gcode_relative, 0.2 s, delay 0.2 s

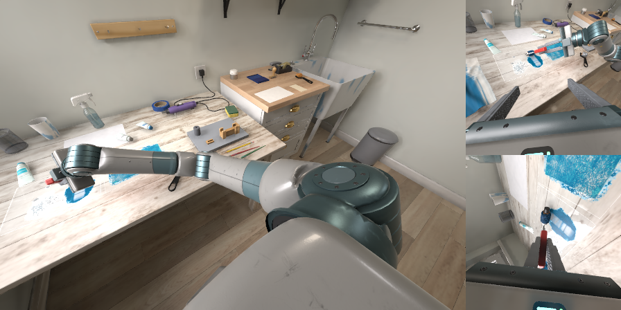R 755 158 96, 68 47 -57, -69 12 -72, 17. L 564 359 184, 45 -63 -63, -62 -73 30, 128. Base. Camera 113 -53 550, 50 -48 -72, -69 -72 0

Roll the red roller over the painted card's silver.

T1 G91 G1 X-41.5 Y7.1 Z0.2 A0.0 B0.0 C0.0 S0.0
